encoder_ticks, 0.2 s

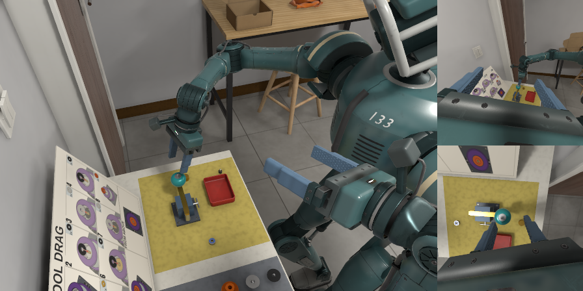R joints 73 47 -70 107 -111 90 39, 503 -200 129, 27 3 -96, 28 -96 5, 57. L joints 52 26 17 128 -84 94 -18, 368 173 461, 42 -90 -11, -86 -35 -38, 110. Torso joints 344. Base. Camera 577 486 841, -19 -69 -69, -96 29 -2
2879,2582,1251,3260,781,3072,2491,57,2644,2345,2238,3505,1092,3122,1845,110,344,0,0,2048

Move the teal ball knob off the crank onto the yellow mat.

2867,2556,1254,3267,734,3058,2601,57,2643,2345,2238,3505,1092,3122,1845,110,344,0,0,2048
